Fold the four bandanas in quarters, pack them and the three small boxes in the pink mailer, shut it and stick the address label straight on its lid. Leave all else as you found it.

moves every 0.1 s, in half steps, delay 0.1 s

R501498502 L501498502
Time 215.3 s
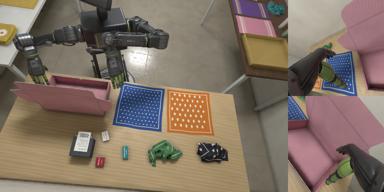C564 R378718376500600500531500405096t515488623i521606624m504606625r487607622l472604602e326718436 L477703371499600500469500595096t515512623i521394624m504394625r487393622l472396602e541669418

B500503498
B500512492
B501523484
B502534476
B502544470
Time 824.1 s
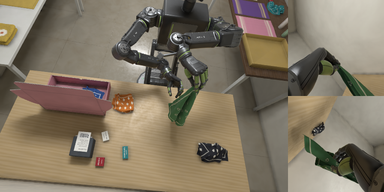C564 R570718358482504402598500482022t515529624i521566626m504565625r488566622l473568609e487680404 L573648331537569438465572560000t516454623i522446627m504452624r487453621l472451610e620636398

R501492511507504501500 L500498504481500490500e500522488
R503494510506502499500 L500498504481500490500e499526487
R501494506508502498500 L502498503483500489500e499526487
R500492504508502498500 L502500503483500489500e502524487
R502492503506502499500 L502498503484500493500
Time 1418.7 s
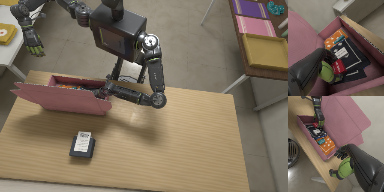C564 R364711419500600500534500406050t515514624i521579625m504579625r488580622l472582609e370677512 L443760362493600500600507499045t515486624i521426626m504426625r488426622l473430609e542701339

L503510501t501484498i499507499
L503510501
L503510501
L501508502
L501506502
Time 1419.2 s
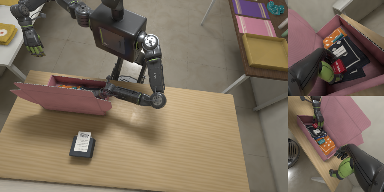C564 R364711419500600500534500406050t515514624i521579625m504579625r488580622l472582609e370677512 L443764362493600500600507500045t516486624i521426626m504426625r488427622l473430609e542703339

L503502501
hold
hold
hold
hold
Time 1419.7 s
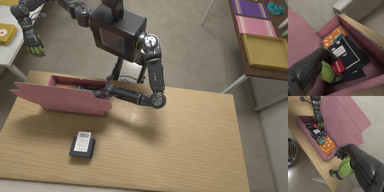C564 R364711419500600500534500406050t515514624i521579625m504579625r488580622l472582609e370677512 L443764362493600500600507499045t516486624i521426626m504426625r488427621l473430609e542704339

Lt500489499i500505499m500503499r500501500
Lt500497500i500501500m500501500
Lt500502500i500498500m500499500r500498500l500498500
Lt500503500i500496500m500496500r500496500l500496500
Lt500505500i500492500m500493500r500491500l500491500
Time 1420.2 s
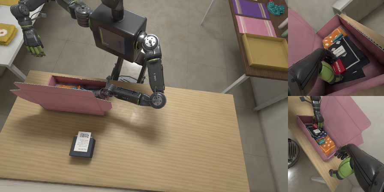C564 R364711419500600500534500406050t515514624i521579625m504579625r488580622l472582609e370677512 L443764362493600500600507500048t516488625i521424626m504425625r488426622l473429609e542704339

Lt500503500i500494500m500493500l500488500
Lt499501500i500497500m500496500
Lt499498500
Lt499497500
hold
